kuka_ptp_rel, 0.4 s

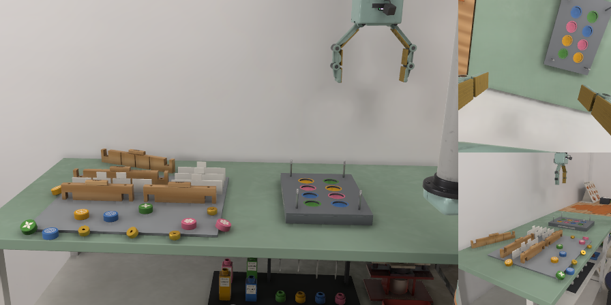R joints -10 27 116 0 38 11, 674 118 304, 0 0 -100, 0 100 0, 176. Torso joints 220. Base. Camera -747 605 530, 96 -6 -29, -6 -100 0

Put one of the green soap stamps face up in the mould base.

GRIP(176.0)
SET_base({forward 0.0, left 0.1, turn_left 11.87})
